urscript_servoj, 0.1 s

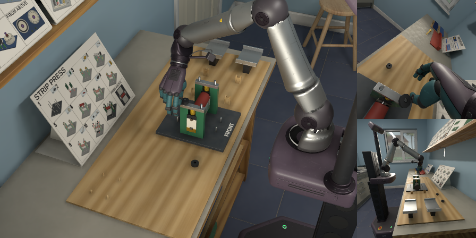R joints 5 30 -9 93 -137 -73 58, 502 19 172, -1 0 -100, 0 100 0, 41, tips 13 24 123, 24 80 125, 7 80 125, -10 40 66, -22 39 59. Torso joints 654. Base. Camera 15 1202 1237, 28 -70 -66, -93 -38 0
servoj([0.0798, 0.5285, -0.1657, 1.6312, -2.3974, -1.2704, 1.0060])
rq_move(146)
set_thumb([0.013, 0.024, 0.123])
set_index([0.024, 0.080, 0.125])
set_middle([0.007, 0.080, 0.125])
set_ring([-0.010, 0.040, 0.066])
set_little([-0.022, 0.039, 0.059])
set_torso([0.654])
set_base([0.000, 0.000, 0.0000])

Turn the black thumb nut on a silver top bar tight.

servoj([0.1059, 0.5301, -0.1769, 1.6313, -2.4038, -1.2889, 0.9763])
rq_move(116)
set_thumb([0.011, 0.012, 0.124])
set_index([0.024, 0.081, 0.126])
set_middle([0.006, 0.080, 0.125])
set_little([-0.021, 0.039, 0.059])
set_base([0.000, 0.000, -0.0002])
